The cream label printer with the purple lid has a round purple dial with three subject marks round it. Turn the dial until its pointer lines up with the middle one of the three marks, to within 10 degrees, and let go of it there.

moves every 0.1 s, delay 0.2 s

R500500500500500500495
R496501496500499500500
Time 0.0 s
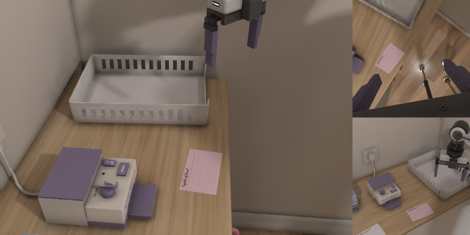C537 R528588414501600500578500563110e609548448

R490503491500496500485
R481504483500493500500
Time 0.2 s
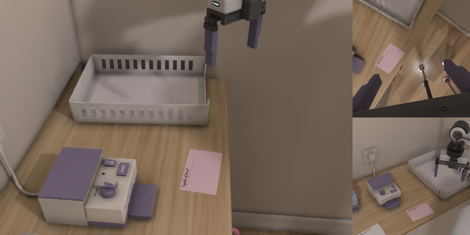C537 R528588414501600500578500563110e609548448

R472505476500490500472
R464506469500488500500
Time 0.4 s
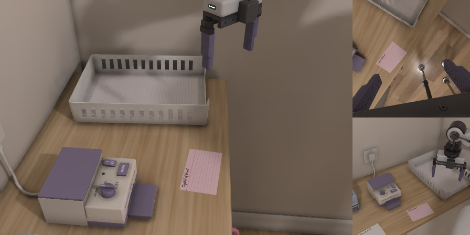C537 R525588411501600500575500566107e607548448

R459506464500486500484
R457505462500484501500
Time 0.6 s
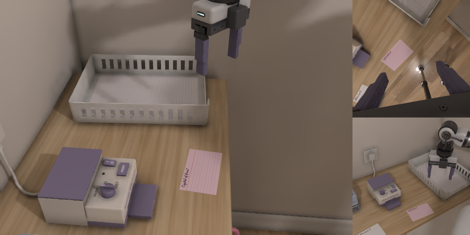C537 R519590406501600500569500572082e599549445

R457505461500484501486
R457506461500485501500
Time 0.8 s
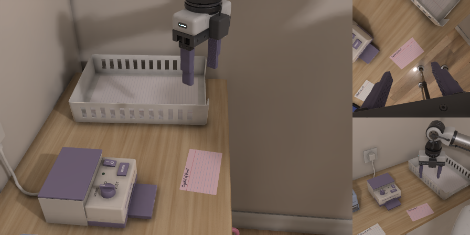C537 R509591398501600500561499579069e589550441

R456507462500485501490
R456508462500484501500
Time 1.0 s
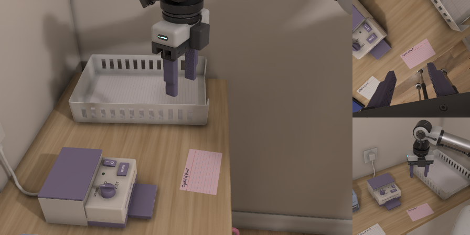C537 R500592389501600500551500586055e579551435

R457510462500484501500
R459514464500485501500
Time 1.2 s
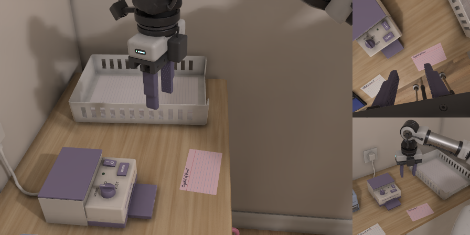C537 R490594381501600500541500591046e569553427

R461519466500485501500
R468523472501487501500
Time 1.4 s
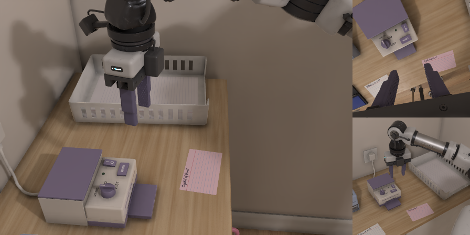C537 R481596373501600500530500595046e560556418

R477526480501489501500
R486524489500492501500
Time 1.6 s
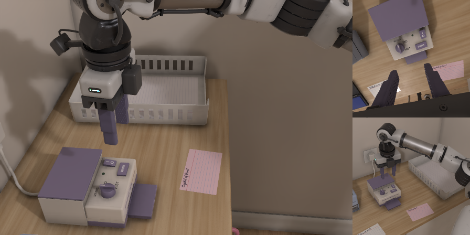C537 R473600366501600500519500598046e553559408

R493519496500494501500
R497511499
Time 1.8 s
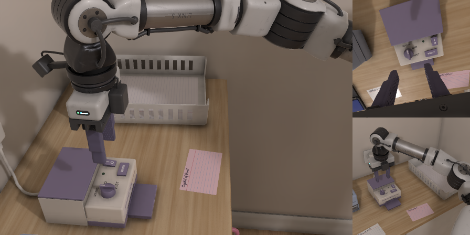C537 R469606362501600500512499599046e549562402

R499504500500499500500
hold
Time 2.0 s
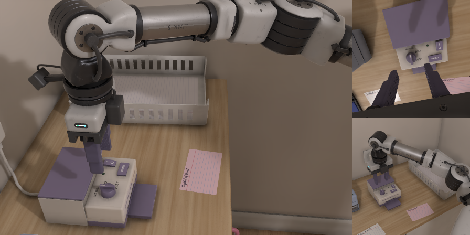C537 R468610361500600500508500600046e548564400

hold
R501508500500500500491
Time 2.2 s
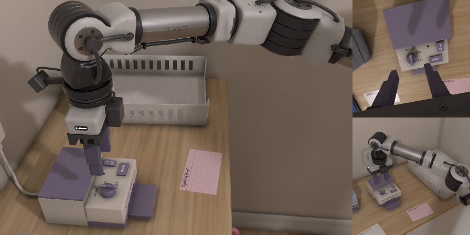C537 R468610361500600500508500600046e548565400

R502516500
R502524501499500500500
R502527501
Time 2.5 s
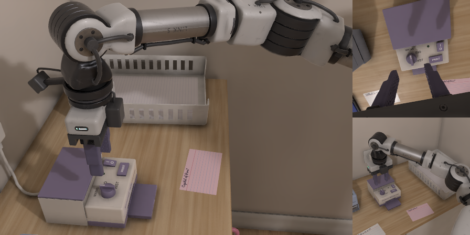C537 R468611361500600500508500600046e548566401

R501525500
R500522500
